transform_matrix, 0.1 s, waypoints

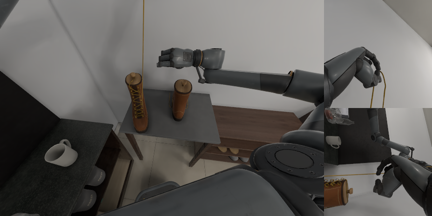R 562 -135 392, 65 65 -38, -43 73 53, 3, tips 17 32 107, 25 60 109, 6 44 75, -13 40 67. L 581 -117 734, -4 -98 -18, -53 18 -83, 0, tips 16 -38 109, 24 -49 108, 6 -44 65, -13 -42 58. Base. Camera 125 -21 629, 62 -17 -76, -27 -96 0
right matrix: -0.623 -0.429 0.654 0.562 0.181 0.734 0.654 -0.135 -0.761 0.526 -0.380 0.392; gripper: 0.003; thumb: 0.017 0.032 0.107; index: 0.025 0.060 0.109; middle: 0.006 0.044 0.075; ring: -0.013 0.040 0.067
left matrix: -0.850 -0.525 -0.036 0.581 -0.067 0.176 -0.982 -0.117 0.522 -0.833 -0.185 0.734; gripper: 0.000; thumb: 0.016 -0.038 0.109; index: 0.024 -0.049 0.108; middle: 0.006 -0.044 0.065; ring: -0.013 -0.042 0.058
base: 0.000 0.000 0.000

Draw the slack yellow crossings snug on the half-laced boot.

right matrix: -0.622 -0.430 0.655 0.561 0.181 0.734 0.654 -0.135 -0.762 0.525 -0.379 0.392; gripper: 0.002; thumb: 0.018 0.034 0.107; index: 0.025 0.058 0.108; middle: 0.006 0.044 0.074
left matrix: -0.846 -0.531 -0.041 0.587 -0.069 0.186 -0.980 -0.137 0.528 -0.827 -0.194 0.693; thumb: 0.018 -0.044 0.106; index: 0.024 -0.046 0.106
